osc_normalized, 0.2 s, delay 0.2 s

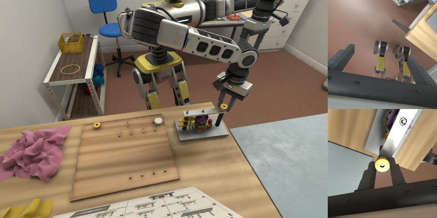R 486 -53 132, 0 0 -100, -97 -24 0, 28. L 362 178 256, 0 0 -100, 0 -100 0, 110. Base. Camera 741 -510 571, -59 40 -71, 54 84 2

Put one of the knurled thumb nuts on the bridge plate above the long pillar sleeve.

[0.002, 0.001, -0.001, 0.000, -0.001, -0.132, 0.22, 0.000, 0.000, 0.000, 0.000, 0.000, 0.000, -1.00, 0.000, 0.000, 0.000]
